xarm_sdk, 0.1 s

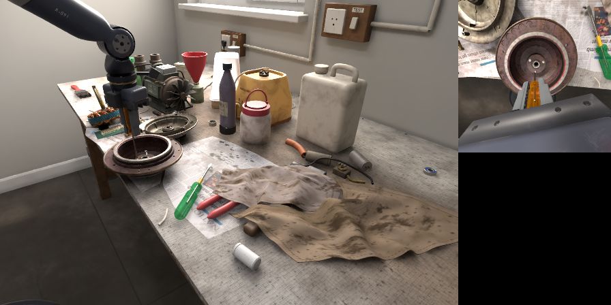R 555 32 125, 0 0 -100, 39 -92 0, 19. Base. Camera 356 -702 461, 50 71 -49, 82 -57 0
arm.set_servo_cartesian([554.6, 32.0, 125.4, -179.9, -0.3, 23.0])
arm.set_gripper_position(147)
base.move(0.0, 0.0, 0.0)

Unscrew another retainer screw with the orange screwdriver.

arm.set_servo_cartesian([554.4, 32.6, 120.7, -179.9, -0.2, 19.0])
arm.set_gripper_position(2)
